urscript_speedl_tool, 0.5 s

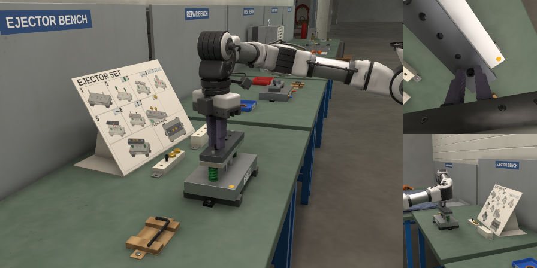R 31 299 810, 1 100 0, 69 -1 -73, 17. Base. Camera 435, -1 32 95, 100 2 0

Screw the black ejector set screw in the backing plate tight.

speedl(in_tool([0.000, 0.000, 0.000, 0.00, 0.00, -0.01]), a=5)
rq_move(252)
set_base([0.000, 0.000, 0.000])
